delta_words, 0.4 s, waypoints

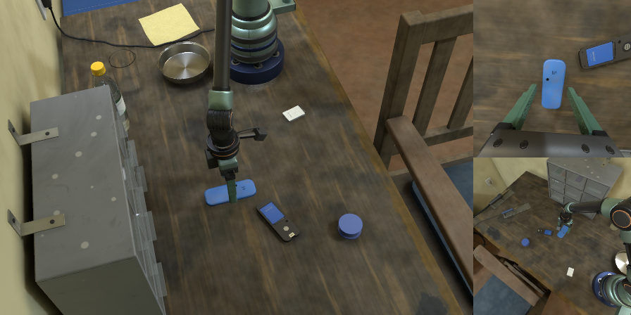R -87 1037 710, 0 100 0, 24 0 -97, 63. Camera 1067, -5 79 60, 100 7 0

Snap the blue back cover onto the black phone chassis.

R right 1 down 18 near 2 tipaway 0
